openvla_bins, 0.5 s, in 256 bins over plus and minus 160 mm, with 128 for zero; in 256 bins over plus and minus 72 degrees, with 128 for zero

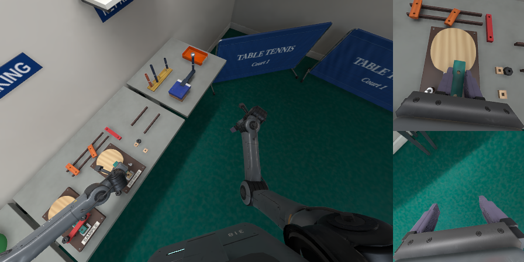R 269 -32 838, -13 23 97, 81 -53 23, 94. L -456 208 760, -50 -7 86, 61 -74 29, 28. Base. Camera 864, 0 -36 -93

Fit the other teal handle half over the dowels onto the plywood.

128 128 128 128 128 128 255 136 145 131 128 125 118 0 128 128 128
